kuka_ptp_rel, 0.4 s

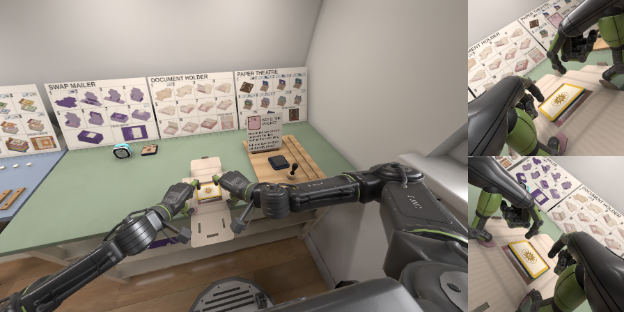R joints 64 49 -93 135 4 -57 75, 409 -43 839, 34 24 -91, 76 49 42, 39, tips 18 10 116, 15 85 116, 6 44 75, -10 40 66, -21 39 59. L joints 27 45 -57 133 6 -53 56, 414 53 821, 33 -32 -89, -81 38 -44, 41, tips 15 -8 112, 15 -84 116, 6 -44 74, -10 -40 66, -21 -39 60. Torso joints 343. Base. Head -12 44. Camera 101 -17 1315, 70 -15 -70, -21 -98 0

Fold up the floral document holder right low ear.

R: PTP_REL {A1 -5.16, A2 -1.62, A3 0.74, A4 -2.26, A5 -6.43, A6 -0.28, A7 7.24}
R: GRIP(38.7)
R: SET_thumb({thumb_x -2.2, thumb_y -0.9, thumb_z -0.6})
L: PTP_REL {A1 -0.04, A2 0.00, A3 -0.01, A4 -0.05, A5 -0.04, A6 0.07, A7 0.01}
L: GRIP(48.5)
